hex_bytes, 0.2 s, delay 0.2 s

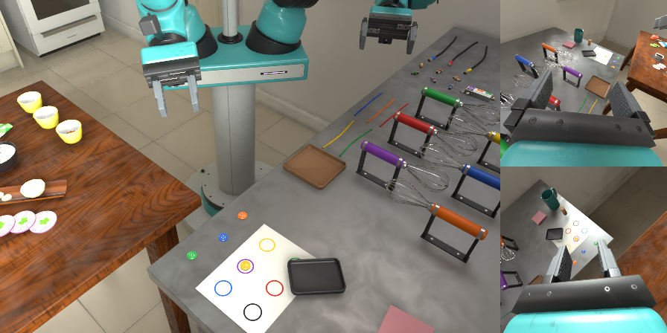R -124 401 585, 20 54 -82, -98 6 -20, 44. L 310 434 878, -26 18 -95, -96 2 27, 94. Camera 1476, 0 68 73, 100 0 0

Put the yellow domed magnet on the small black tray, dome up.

7CD7709B08197147C986C800801800800800800000
